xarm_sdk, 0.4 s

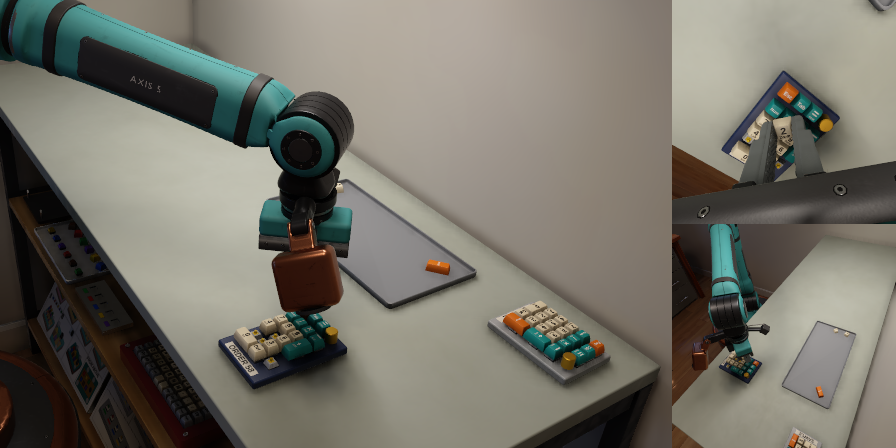R 532 -454 74, 0 0 -100, 84 -54 0, 17. Camera 138 -1164 658, 45 73 -51, 87 -48 8
arm.set_servo_cartesian([532.0, -453.6, 74.2, 179.8, -0.2, 57.6])
arm.set_gripper_position(128)

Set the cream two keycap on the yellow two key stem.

arm.set_servo_cartesian([483.9, -464.4, 69.0, 180.0, 0.0, 15.6])
arm.set_gripper_position(0)
